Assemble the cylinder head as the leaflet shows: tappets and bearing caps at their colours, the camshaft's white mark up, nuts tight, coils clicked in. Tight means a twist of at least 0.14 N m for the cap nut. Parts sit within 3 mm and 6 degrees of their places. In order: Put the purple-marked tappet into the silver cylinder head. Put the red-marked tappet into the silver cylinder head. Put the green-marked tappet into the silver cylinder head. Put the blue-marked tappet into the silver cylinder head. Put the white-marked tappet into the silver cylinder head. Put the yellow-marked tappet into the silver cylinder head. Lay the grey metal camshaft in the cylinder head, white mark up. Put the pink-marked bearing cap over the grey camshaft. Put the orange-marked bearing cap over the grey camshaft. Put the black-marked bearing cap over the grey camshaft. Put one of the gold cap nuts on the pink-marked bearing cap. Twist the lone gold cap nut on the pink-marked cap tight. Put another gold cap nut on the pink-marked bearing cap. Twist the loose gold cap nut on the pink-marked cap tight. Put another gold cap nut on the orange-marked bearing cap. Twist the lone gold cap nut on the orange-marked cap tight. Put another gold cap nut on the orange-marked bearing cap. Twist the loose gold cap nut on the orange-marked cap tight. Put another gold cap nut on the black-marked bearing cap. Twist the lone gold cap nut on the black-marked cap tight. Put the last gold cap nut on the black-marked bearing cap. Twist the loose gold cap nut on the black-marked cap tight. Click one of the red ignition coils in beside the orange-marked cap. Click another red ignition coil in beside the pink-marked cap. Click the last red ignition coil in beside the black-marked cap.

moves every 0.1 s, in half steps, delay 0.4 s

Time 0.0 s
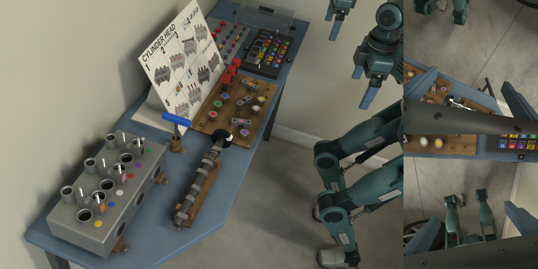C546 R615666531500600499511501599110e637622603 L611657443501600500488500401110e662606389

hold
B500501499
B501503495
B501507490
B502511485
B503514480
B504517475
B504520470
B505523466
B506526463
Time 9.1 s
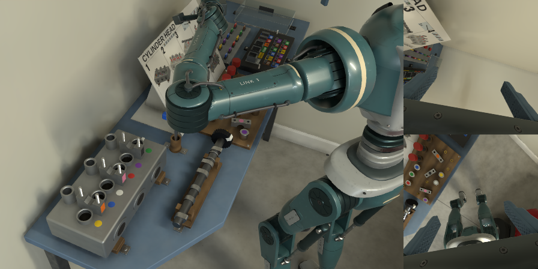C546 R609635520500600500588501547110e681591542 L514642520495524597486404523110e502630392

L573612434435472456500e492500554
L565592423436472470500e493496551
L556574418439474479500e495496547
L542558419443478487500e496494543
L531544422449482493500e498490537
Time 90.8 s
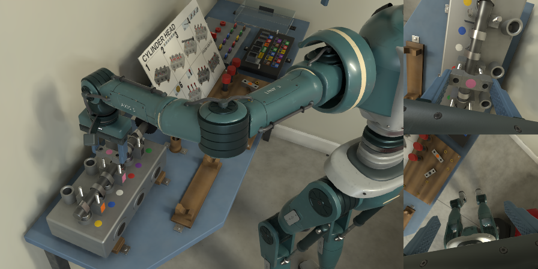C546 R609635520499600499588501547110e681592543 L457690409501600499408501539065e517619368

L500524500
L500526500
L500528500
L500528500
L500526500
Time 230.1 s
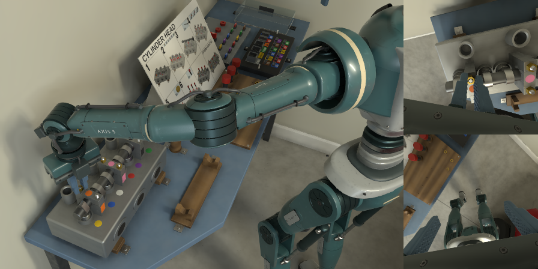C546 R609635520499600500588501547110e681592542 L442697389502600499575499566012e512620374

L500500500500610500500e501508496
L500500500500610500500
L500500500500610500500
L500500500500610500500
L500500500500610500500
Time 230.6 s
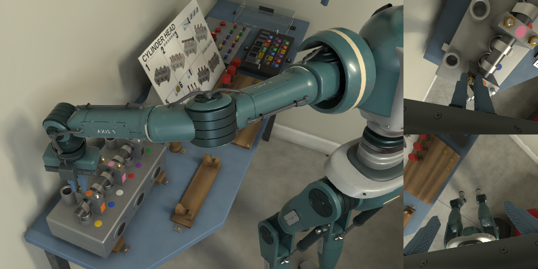C546 R609635520499600500588501547110e681592542 L442697389502600499598498481012e512621374

L500500500500608500500
L500500500500608500500
L500500500500610500500
L500500500501610498500
L500500500501610498500
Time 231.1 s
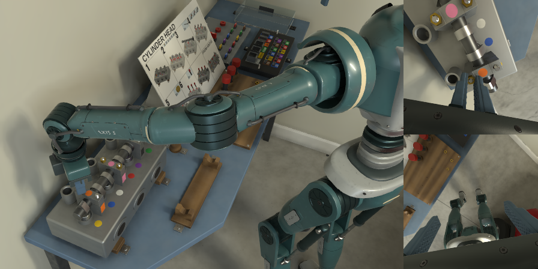C546 R609635520499600500588501547110e681592542 L442697389501600499537499407012e512622373

L500500500500610500500e501508496
L500500500500610500500
L500500500500610500500
L500500500500610500500
L500500500500610500500
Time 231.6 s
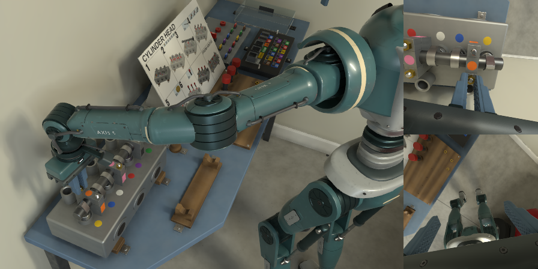C546 R609635520499600499588501547110e681592542 L442697389502600499441500419012e512622373

L500500500500610500500
L500500500500610500500
L500500500501610498500
L500500500501608498500
L500500500500610500500
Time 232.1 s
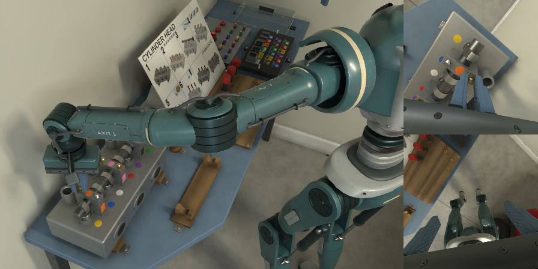C546 R609635520499600500588501547110e681592543 L442697389501600499400502506012e512623373

L500500500502610501500e504506495
L500498500502586501500
L500498500500542500500
L500498500500512500500
hold
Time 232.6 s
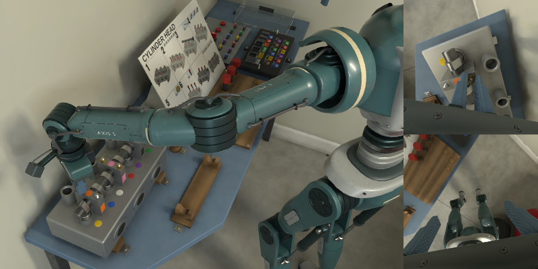C546 R609635520499600499588501547110e681592543 L442697389502600499452502588012e512623373

hold
L500498500500498500510
L500498500500498500509
hold
hold
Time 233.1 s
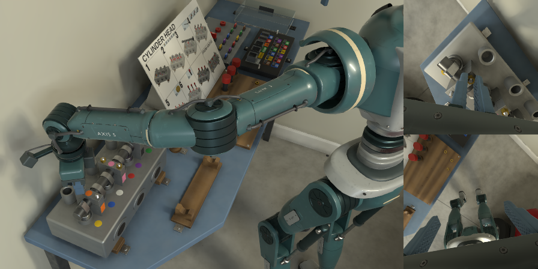C546 R609635520499600500588501547110e681592542 L442697389502600499480501598012e512624373

L500502500500476500500
L500502500500434500500
L502500501500404500500
L502500501500392500500
L500500500500390500500
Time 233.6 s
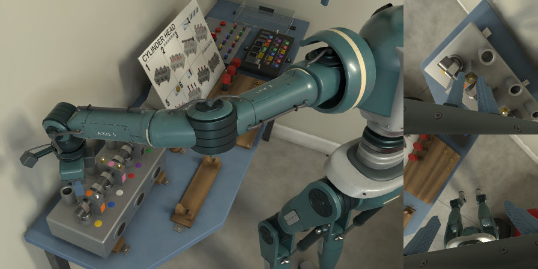C546 R609635520499600500588501547110e681592542 L442697389502600499477501597021e512624373

L500500500500390500500
L500500500500390500500
L500500500500390500500e501502498
L500500500500390500500
L500500500500390500500
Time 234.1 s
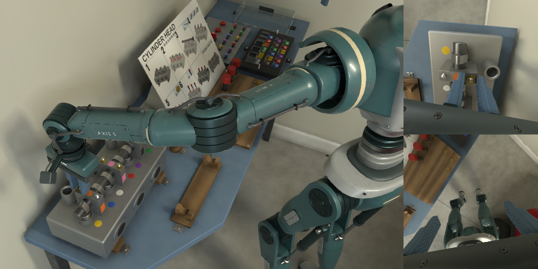C546 R609635520499600500588501547110e681592542 L442697389502600499410502543021e512623373

L501500498498392499500
L500500500500392500500
L499500502500390500500
L500500500500390500500
L500500500500390500500
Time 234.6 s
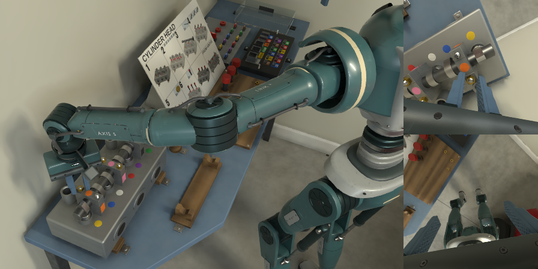C546 R609635520499600500588501547110e681592542 L442697389502600499415501447021e512623373

L500500500500390500500e501504498
L500500500500390500500
L500500500500390500500
L500500500500390500500
L500498500500390500500
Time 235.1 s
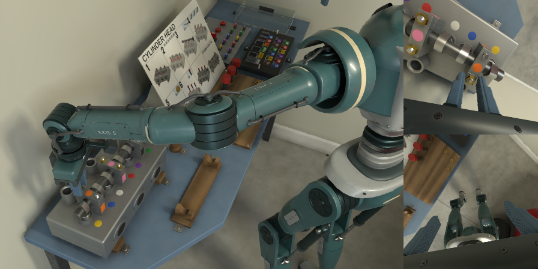C546 R609635520499600499588501547110e681592542 L442697389502600499500499400021e512622373

L500500500500390500500
L500500500500390500500
L500500500500390500500
L500500500500390500500
L500500500500392500500
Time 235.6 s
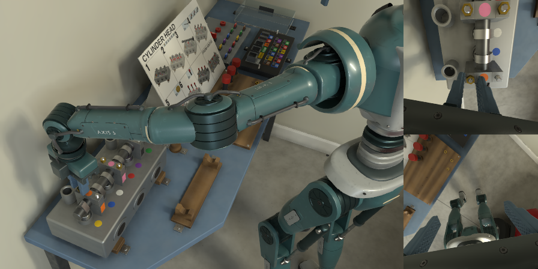C546 R609635520499600499588501547110e681592542 L442697389502600499584498446021e512621373

L500500500500392500500e501504498
L500500500500414500500
L500500500498456499500
hold
hold
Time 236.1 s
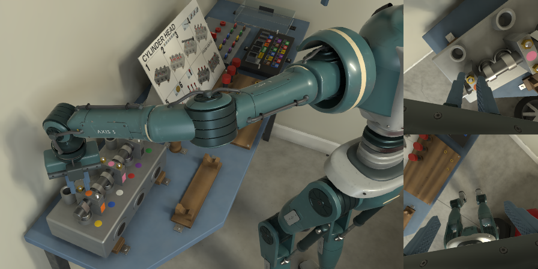C546 R609635520499600500588501547110e681592542 L442697389502600500591499542021e512620374

L500500500500500500479
hold
hold
hold
L500500500502526501500
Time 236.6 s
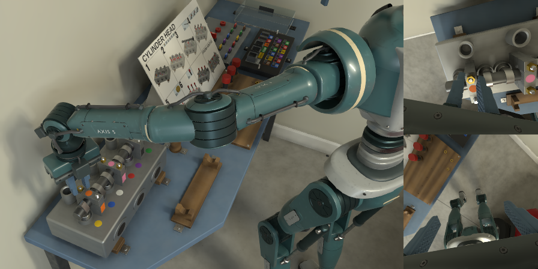C546 R609635520499600500588501547110e681592542 L442697389502600499574499567020e512621374

L500500500502568501500
L500500500500598500500
L500500500500608500500
L500500500500608500500
L500500500500610500500
